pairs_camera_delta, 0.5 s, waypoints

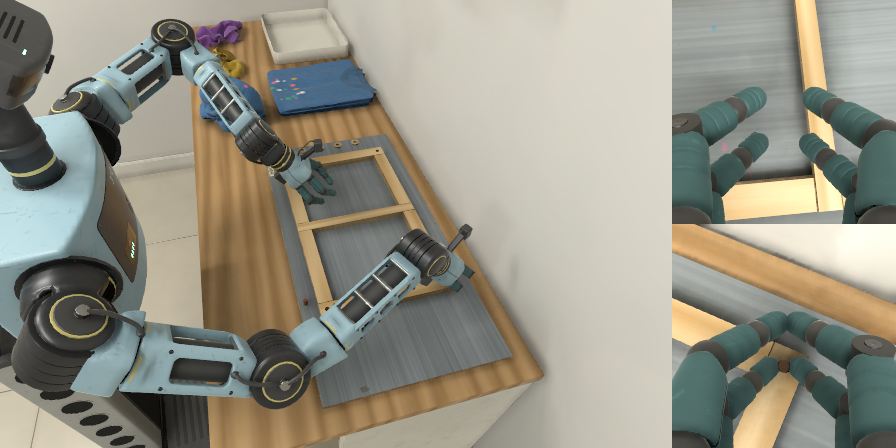R 254 100 900, 48 22 85, 63 59 -51, 0, tips 19 -4 131, 19 9 130, -19 11 132, -19 -11 132. L -28 -82 1009, 63 43 65, 17 74 -65, 23, tips 19 19 132, 19 -19 131, -19 -19 131, -19 19 131. Base. Camera 798, 1 -66 -75

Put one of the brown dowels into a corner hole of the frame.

R: position x=+0 y=+5 z=+5 grip=+6 thumb thumb_x=+0 thumb_y=-9 thumb_z=+0 index index_x=+0 index_y=+6 index_z=+0 middle middle_x=+0 middle_y=+2 middle_z=-1 ring ring_x=+0 ring_y=-2 ring_z=-1 | L: position x=+0 y=+0 z=+0 thumb thumb_x=+0 thumb_y=+0 thumb_z=+0 index index_x=+0 index_y=+0 index_z=+0 middle middle_x=+0 middle_y=+0 middle_z=+0 ring ring_x=+0 ring_y=+0 ring_z=+0
